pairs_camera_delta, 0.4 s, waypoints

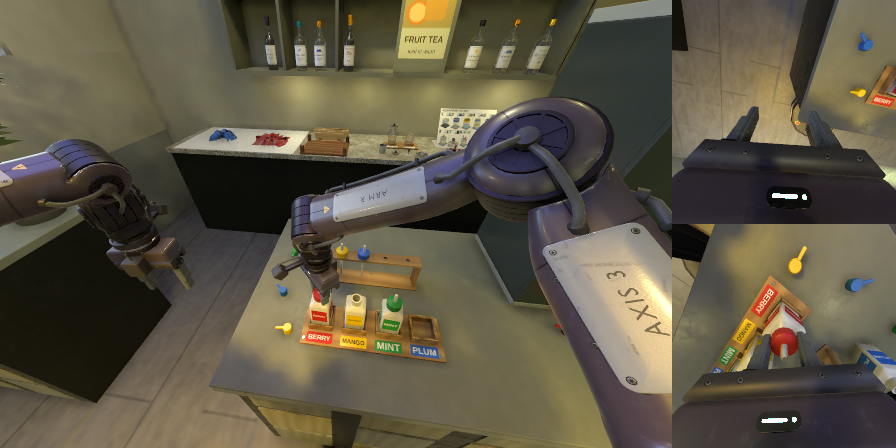R -42 183 587, 0 78 63, -58 -51 63, 36. L -378 134 511, 0 78 63, 100 0 0, 72. Base. Camera 647, 0 -78 -63

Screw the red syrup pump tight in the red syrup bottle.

R: position x=+0 y=+0 z=+1 rotation rx=+0.0 ry=+39.5 rz=+32.0 grip=-6 | L: position x=+0 y=+0 z=+0 | base forward=+0 left=+0 turn_left=+0.0
